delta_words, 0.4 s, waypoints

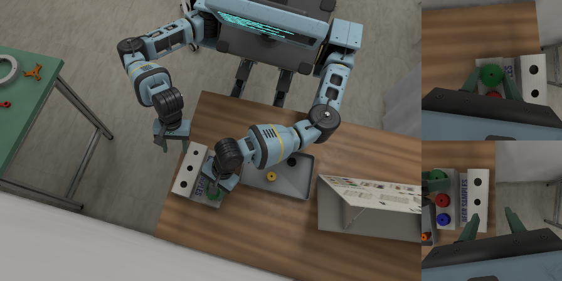R -150 894 327, -2 94 -34, -100 0 7, 57. L -23 950 191, -23 91 -34, -81 1 59, 49. Base. Camera 1792, -3 93 37, 100 3 0

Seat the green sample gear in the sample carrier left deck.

R right 0 L left 3 up 1 close 10 B500500500
